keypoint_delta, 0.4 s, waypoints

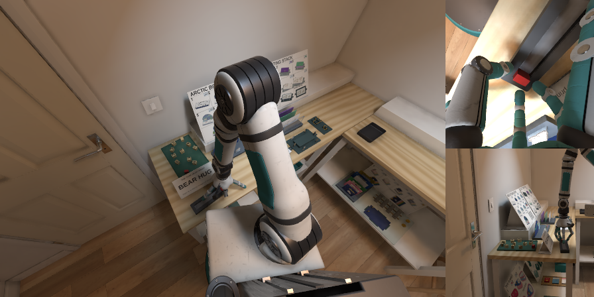R 0 846 332, 0 100 0, -29 0 96, 41, tips 0 -29 147, 110 -36 132, 17 24 147, -16 22 147, -110 -36 132. Base. Camera 1703, 0 82 57, 100 0 0

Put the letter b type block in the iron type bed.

R500494500501501497499501505t500500500i503499498m499499501r499500500l498500498 B500500500
